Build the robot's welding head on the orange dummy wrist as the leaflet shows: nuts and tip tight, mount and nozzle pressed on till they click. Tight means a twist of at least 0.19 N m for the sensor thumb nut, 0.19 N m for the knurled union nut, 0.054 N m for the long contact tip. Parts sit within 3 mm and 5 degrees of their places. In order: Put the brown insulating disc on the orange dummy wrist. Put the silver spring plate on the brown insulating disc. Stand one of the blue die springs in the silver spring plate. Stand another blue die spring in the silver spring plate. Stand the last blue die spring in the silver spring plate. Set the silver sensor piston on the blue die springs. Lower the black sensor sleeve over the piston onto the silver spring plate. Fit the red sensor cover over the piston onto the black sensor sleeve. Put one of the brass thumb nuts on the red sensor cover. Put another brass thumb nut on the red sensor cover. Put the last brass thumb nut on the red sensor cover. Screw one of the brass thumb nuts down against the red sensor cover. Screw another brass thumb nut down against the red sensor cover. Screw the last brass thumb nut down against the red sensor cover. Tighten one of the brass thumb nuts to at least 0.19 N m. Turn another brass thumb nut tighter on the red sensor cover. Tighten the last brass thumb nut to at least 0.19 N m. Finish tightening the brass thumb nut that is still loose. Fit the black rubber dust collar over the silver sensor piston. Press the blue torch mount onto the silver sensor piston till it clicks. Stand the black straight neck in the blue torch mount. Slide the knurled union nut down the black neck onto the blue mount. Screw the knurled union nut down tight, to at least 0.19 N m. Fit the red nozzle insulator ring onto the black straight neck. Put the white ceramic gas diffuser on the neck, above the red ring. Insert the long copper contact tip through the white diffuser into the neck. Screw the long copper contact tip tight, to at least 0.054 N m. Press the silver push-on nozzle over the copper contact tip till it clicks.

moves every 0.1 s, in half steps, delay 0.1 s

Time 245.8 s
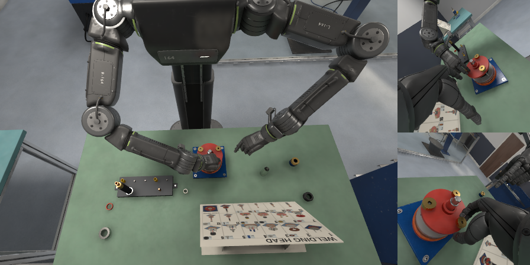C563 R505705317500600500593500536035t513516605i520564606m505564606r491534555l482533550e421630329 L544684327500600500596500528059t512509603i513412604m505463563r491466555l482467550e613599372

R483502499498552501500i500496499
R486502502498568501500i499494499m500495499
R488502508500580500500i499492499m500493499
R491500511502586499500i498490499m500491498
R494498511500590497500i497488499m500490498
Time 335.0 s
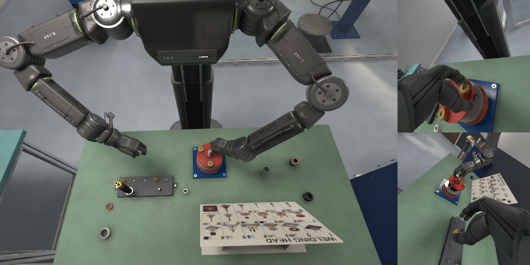C563 R434683326500600500597500476037t512515605i520564605m505564606r491534555l482533550e363603371 L519705334500600500577500436038t513484604i520433605m505433606r492466556l482467550e587614339

L505500493500538500500i499506500m500507499e470502478
L503502495499546498500i499508500m500509499e464500473
L503502495499548498500i499509499m500510498
L503500495500550500500i499510499m500511498
L502500493500550500500i499511499m500512498
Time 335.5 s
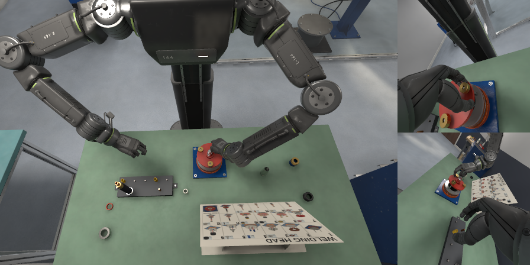C563 R433683326500600500597500476037t512515605i520564605m505564606r491534555l482533550e363603371 L519705333500600501558500418038t513484604i520433606m505432606r492466556l482467550e583615336

L502500493498552501500m501513497l501500500
L501502492497552500500i499511498m501513497e455498473
L501502492497552500500i499511498m501514496
L499500490499552498500i499511498m500515496
L496500490499552498500i498510498
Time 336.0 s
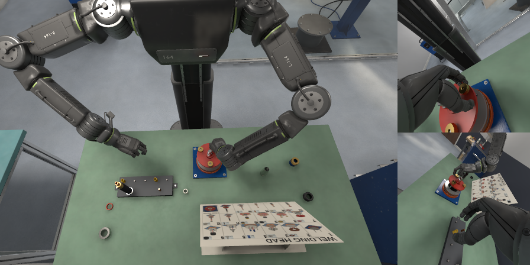C563 R434683326500600500597500476037t512515605i520564605m505564606r491534555l482533550e363603371 L518705333499600501527501404036t513484604i521437605m506433606r492466556l483467550e575615332

L496500490499550498500i498510498m500516495
L496500490497550500500m500517495
L495500491497550500500i498510498e455494478
L494500490497550500500m499518495
L494500490499550498500
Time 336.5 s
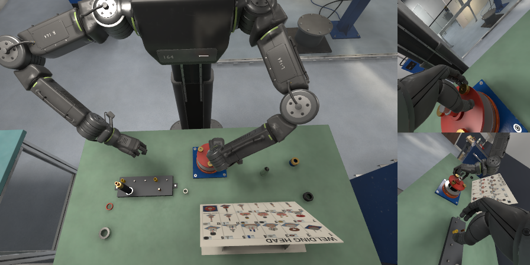C563 R434683326500600500597500476037t512515605i520564605m505564606r491534555l482533550e363603371 L517705333500600501493501400035t513484604i520438605m506435606r492466556l483467550e567615328

L494498490500542500500m500518494
L495498488498534501500
L498500489498522501500m500518494
L498500489497512500500
hold
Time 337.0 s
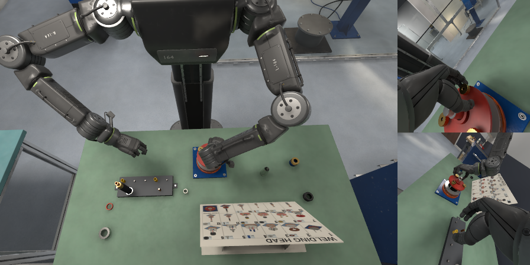C563 R434683326500600500597500476037t512515605i520564605m505564606r491534555l482533550e363603371 L516705333500600501470501405035t513484604i520437605m505436606r492466556l483467550e561615326

Li498511498m500519494
hold
Lm500519493
L501500492t500503500i499508498m501517494
L502500506i499507498m501516494
L504500520
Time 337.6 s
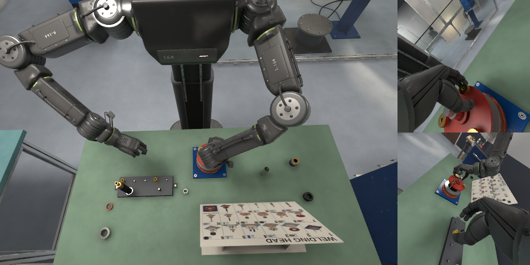C563 R434683326500600500597500476037t512515605i520564605m505564606r491534555l482533550e363603371 L516705333500600501469501405035t513485604i520438605m505436605r492466556l483467550e560615325

L504498520i499506499
Li499503500m500511496
L502496509i499500500m500507497
Li500497501m500504498
Li501494501m500501499
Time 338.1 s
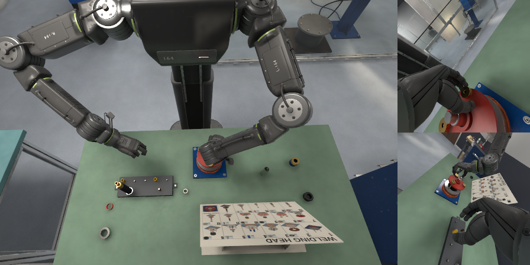C563 R434683325500600500597500476037t512515605i520564605m505564606r491534555l482533550e362603371 L517705336500600500469500405030t513487604i518442604m506445603r492466556l483467550e562615326

Li501493501m500499500
Lm500497501
Lt500502500i501496500m500493501
Lm499491502
Li500498500m499491502
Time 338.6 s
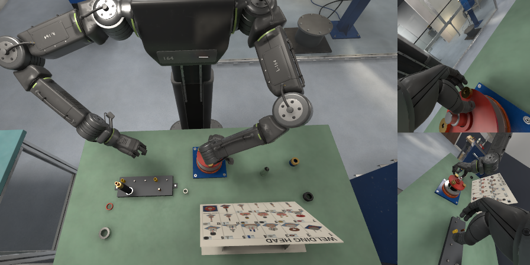C563 R434683325500600500597500476037t512515605i520564605m505564606r491534555l482533550e362603372 L517705336500600500468500405037t513487604i520434605m506440603r492466556l483467550e562615326

hold
hold
L501500502500496500500t500496500i500503500m500503500
L501500502500480500500i500501500m500501500r500500499e511498504
L501500502500458500500t501491500i500504500m500503500r500500498l500500499
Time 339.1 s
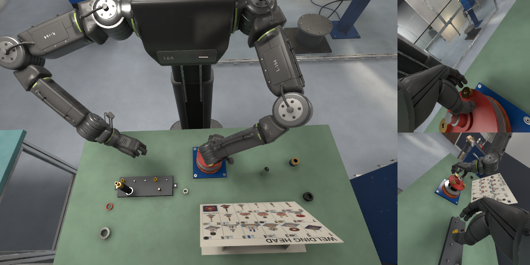C563 R434683326500600500597500476037t512515605i520564605m505564606r491534555l482533550e362603372 L517705336500600500469500405039t513487604i520434605m505435605r492466556l483467550e562615326

L501500502498426501500t500501500i500501500m500500501r500500499l499500500
L501500502498400501500t500496500i500504500m500503500l500500499e573504532
L503500500498384501500t500501500i500502500m500502500r500500501l500500501
L503498500500378500500t500496500i500502500m500502499l501500500e587498546
L504498502501392502500t500501500
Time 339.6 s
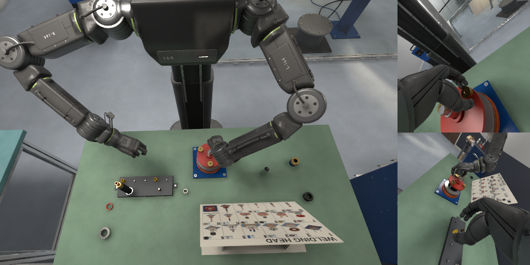C563 R434683326500600500597500476037t512515605i520564605m505564606r491534555l482533550e363603372 L517705336501600499525499403032t513482604i520438605m505438605r492466555l482467550e572615330

L504498499501414502500
L514498488500444503500i500499500
L521498479500472503500
L521500479500496500500
L513502484500512500500
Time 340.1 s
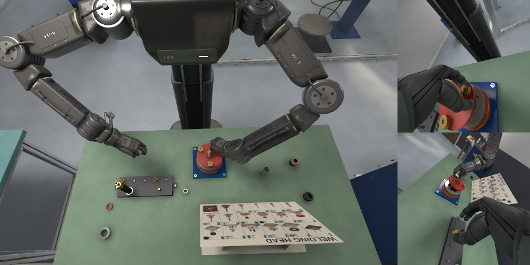C563 R434683326500600500597500476037t512515605i520564605m505564606r491534555l482533550e363603371 L518705334500600500566500425034t513483604i520436605m505436605r492466556l483467550e584615337

L506502489500526500500i500503500m500504500e477500483
L503502492500538500500i499506500
L502502493500544500500i499508499m500508499
L500500494499548498500i499509499m500509499l500500501
L500500494497550500500i499511499m501510499
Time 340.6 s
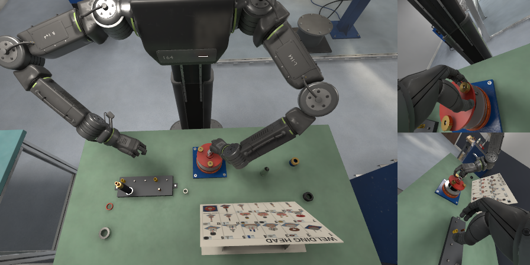C563 R434683326500600500597500476037t512515605i520564605m505564606r491534555l482533550e363603371 L519705333500600501550501413038t513483604i520432606m505432606r492466556l483467550e580615335

L500500494497550500500i499511498m501511498
L502502493499550498500i499512498m501511498
L501502492499550498500i499512498m500512497e455496475
L499500490499550498500i499512498m500513497
L498500491497550500500
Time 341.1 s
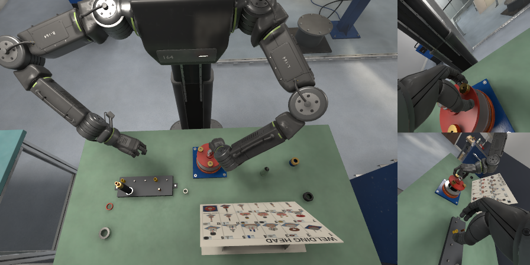C563 R434683326500600500597500476037t512515605i520564605m505564606r491534555l482533550e363603371 L518705333500600501519501402036t513483604i521436605m505434606r492466556l482467551e573616331

L498500491497550500500i498512498m500514497
L498500491500550500500m500514497
L496500490500552500500m501514496
L496500490499550498500i498513498m501514496e456494483
L499500490497542500500m501514496e459494483
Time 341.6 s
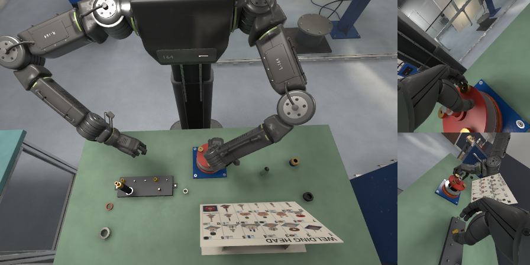C563 R434683326500600500597500476037t512515605i520564605m505564606r491534555l482533550e363603371 L516705333500600501486501401035t513483604i520435605m505436606r492466556l482467551e565616327

L501500489497534500500i499515497
hold
Li499516497m501513496
hold
Li498517497
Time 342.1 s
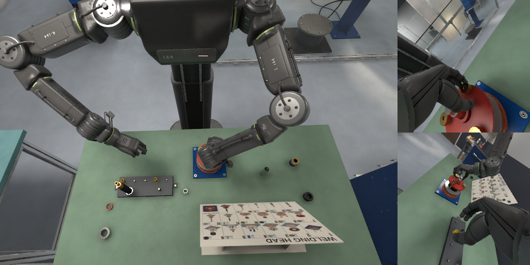C563 R434683326500600500597500476037t512515605i520564605m505564606r491534555l482533550e363603371 L515705333500600501469501405034t513483604i520435606m505438606r492466556l482467551e560615326

Li498517496
Li499518496
L505500488t500503500i499515496m502509496
L508500503m502508496
L510500518
L510500518m502506497
Li499510498m501503499
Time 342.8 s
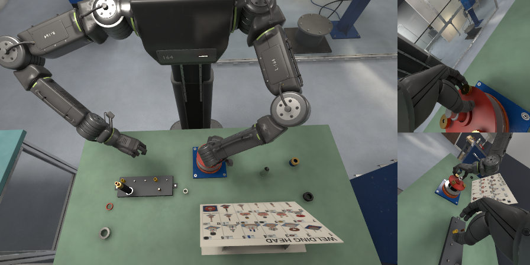C563 R434683326500600500597500476037t512515605i520564605m505564606r491534555l482533550e363603371 L516705335500600500469500405032t513486604i519441604m506442603r492466556l482467551e561615326

L505498506i500506499m501500500
Li500503500m500498501
L501498502500502500500i500501500m500496501
L501498502i500498500m499494502
Li500497501m498494502
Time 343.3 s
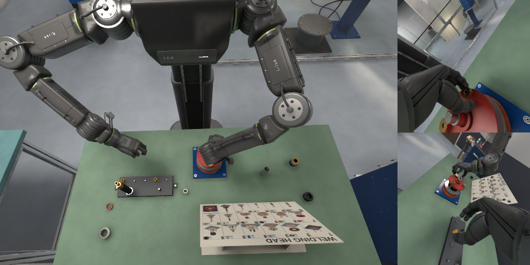C563 R434683326500600500597500476037t512515605i520564605m505564606r491534555l482533550e363603371 L517705336500600500468500405031t513486604i519444604m507440603r492466556l482467551e562615326

Lt500502500i500493501m499494501
Li501492501
Li501492500
hold
hold
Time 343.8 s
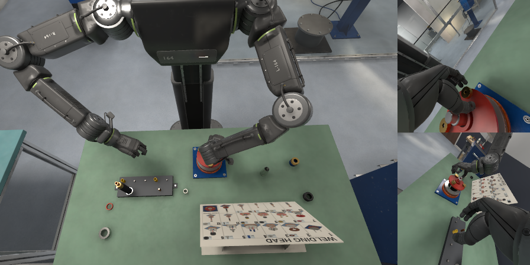C563 R434683326500600500597500476037t512515605i520564605m505564606r491534555l482533550e363603372 L517705336500600500468500405041t513488604i520434605m506433605r492466556l482467551e562615326

L501500502500498500500t500496500i500503500m500502500
L501500502500480500500t500497500i500501500m500501500l500500499
L503500503500458500500t500492499i499503500m499503499r500500499
L503500503499426498500t500498500i500503500m500503500r500499500e551502519
L503500503499400498500t500496500i500503500m500502500r500500499
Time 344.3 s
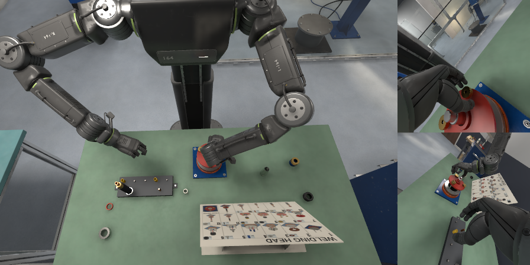C563 R434683326500600500597500476037t512515605i520564605m505564606r491534555l482533550e363603372 L517705336500600500480500402035t513483604i520435605m505436604r492466555l482467550e563615327

L501498502498382501500t500501501i500501501r500500501
L501498502498378501500t500498500i500501500m500501500r499500500e589500548
L501498502500392503500t500502500r500500501
L504498499501414502500m500501501
L512498490501446502500
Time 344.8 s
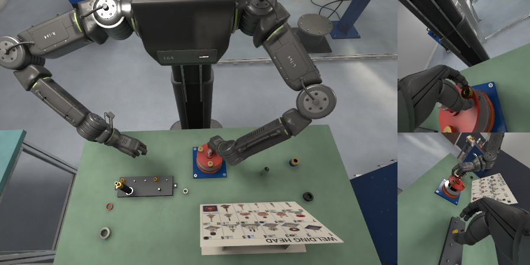C563 R434683326500600500597500476037t512515605i520564605m505564606r491534555l482533550e363603372 L517705336501600500552499415032t513482604i520438605m505438605r492466556l482467550e579615334

L521498479
L521500479498496501500
L514502485500512500500
L506502489500526500500m500503499l500500501
L502502493500536500500i499505500m500506498e469498477
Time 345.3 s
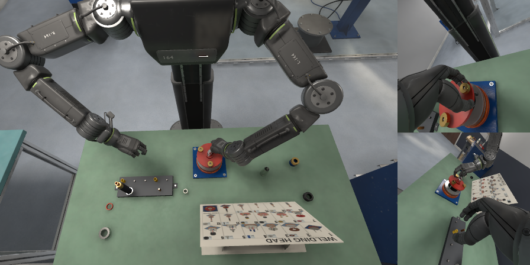C563 R434683326500600500597500476037t512515605i520564605m505564606r491534555l482533550e363603371 L519705333500600500563500422038t513484604i521433605m505433606r492466556l482467550e584615337

L502502493500544500500i499507500m500508498
L500500494499548498500i499508500r500500499
L502500496499550498500i499510499m500509498
L502500496499550498500i499511499m500510498
L502500496499552498500i499512499m501510498
